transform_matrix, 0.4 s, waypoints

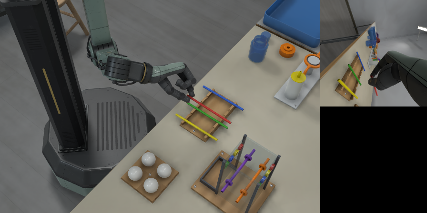R 374 -339 885, 58 -43 -69, 72 67 18, 0, tips 20 45 149, 22 68 150, 8 53 86, -13 49 76. Base. Camera 217 -1129 1903, 5 59 -80, 100 -9 -1
matrix: -0.382 0.721 0.578 0.374 0.606 0.667 -0.433 -0.339 -0.698 0.185 -0.692 0.885; gripper: 0.000; thumb: 0.020 0.045 0.149; index: 0.022 0.068 0.150; middle: 0.008 0.053 0.086; ring: -0.013 0.049 0.076
base: 0.000 0.000 0.000

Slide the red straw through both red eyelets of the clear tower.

matrix: -0.245 0.665 0.705 0.346 0.734 0.603 -0.313 -0.401 -0.633 0.441 -0.636 0.929; thumb: 0.020 0.047 0.148; index: 0.021 0.066 0.150; middle: 0.008 0.052 0.085
